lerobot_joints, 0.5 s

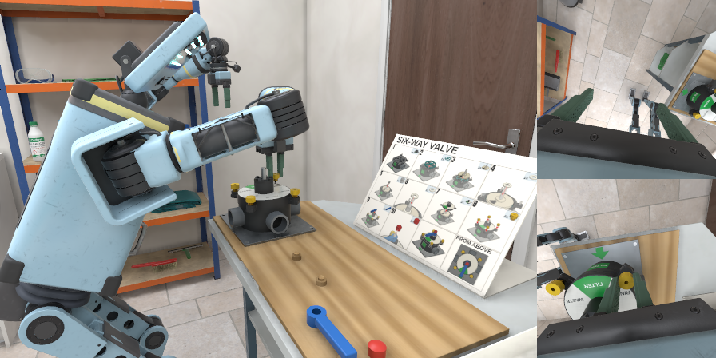R joints 135 21 -98 93 106 -87 -18, 509 -63 146, 0 1 -100, 100 -3 0, 24. L joints 154 48 -93 85 -67 115 -138, 489 317 346, 0 0 -100, 0 -100 0, 110. Torso joints 389. Base. Camera -23 -1013 442, 45 85 -28, 88 -48 -3
{"right_j1.pos": 135.5, "right_j2.pos": 21.0, "right_j3.pos": -98.5, "right_j4.pos": 92.5, "right_j5.pos": 106.0, "right_j6.pos": -86.7, "right_j7.pos": -18.1, "right_grip.pos": 22, "left_j1.pos": 154.3, "left_j2.pos": 47.9, "left_j3.pos": -93.0, "left_j4.pos": 85.1, "left_j5.pos": -66.6, "left_j6.pos": 115.1, "left_j7.pos": -138.1, "left_grip.pos": 100, "t1.pos": 388.7, "forward.pos": 0.0, "left.pos": 0.0, "turn_left.pos": 0.0}

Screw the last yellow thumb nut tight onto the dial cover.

{"right_j1.pos": 134.4, "right_j2.pos": 20.9, "right_j3.pos": -99.7, "right_j4.pos": 92.6, "right_j5.pos": 105.2, "right_j6.pos": -85.1, "right_j7.pos": -1.1, "right_grip.pos": 0, "left_j1.pos": 154.1, "left_j2.pos": 47.8, "left_j3.pos": -93.0, "left_j4.pos": 84.9, "left_j5.pos": -66.7, "left_j6.pos": 115.1, "left_j7.pos": -138.2, "left_grip.pos": 100, "t1.pos": 388.6, "forward.pos": -0.1, "left.pos": -0.1, "turn_left.pos": 0.0}
